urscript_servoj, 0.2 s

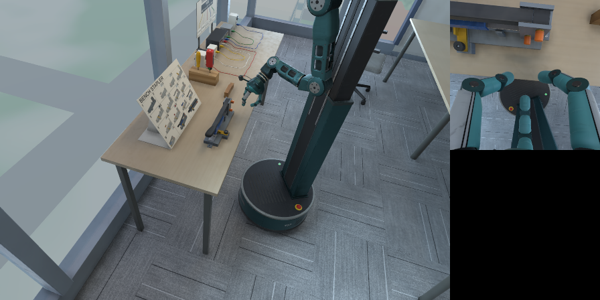R joints 58 -23 116 49 -84 80, 284 -124 133, 26 -12 -96, -79 -60 -14, 44, tips 0 -29 153, 28 16 152, -26 15 153. Torso joints 838. Base. Camera 710 1037 1024, -19 -67 -72, -98 20 7
servoj([1.0052, -0.4008, 2.0304, 0.8589, -1.4720, 1.3944])
rq_move(178)
set_thumb([0.000, -0.029, 0.153])
set_index([0.028, 0.016, 0.152])
set_middle([-0.026, 0.015, 0.153])
set_torso([0.838])
set_base([0.000, 0.000, 0.0000])

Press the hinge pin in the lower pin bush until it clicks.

servoj([1.0915, -0.4346, 1.8095, 1.0596, -1.2707, 0.9998])
rq_move(195)
set_thumb([0.000, -0.023, 0.153])
set_index([0.024, 0.013, 0.152])
set_middle([-0.021, 0.012, 0.153])
set_base([0.000, 0.000, -0.0001])
